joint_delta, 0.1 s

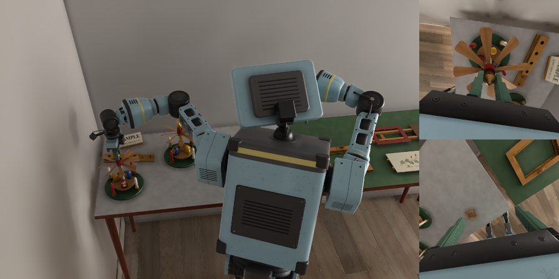R joints 137 12 -94 91 -67 91 -102, 449 0 316, 0 0 -100, 0 -100 0, 110. L joints 122 40 85 92 83 89 156, 103 736 206, 0 0 -100, 95 32 0, 24. Torso joints 439. Base. Camera -1053 -118 1462, 72 25 -65, 31 -95 -3

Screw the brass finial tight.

L504500501500498496416496 B500500500
